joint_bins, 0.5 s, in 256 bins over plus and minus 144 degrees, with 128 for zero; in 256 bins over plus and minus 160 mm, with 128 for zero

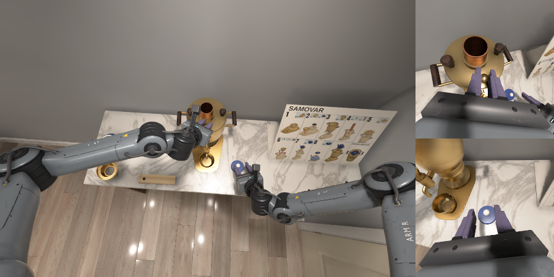R joints 63 30 -143 101 38 -53 -91, 413 -127 86, 70 23 -67, 31 -95 0, 42. L joints 53 37 -82 110 -27 -54 -87, 523 34 260, 65 -29 -70, -40 -91 0, 19. Torso joints 569. Base. Head 5 69. Camera 216 4 916, 36 3 -93, 8 -100 0

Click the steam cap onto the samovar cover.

128 128 128 128 128 128 128 114 128 128 127 127 131 128 126 0 128 128 128 128 128 128
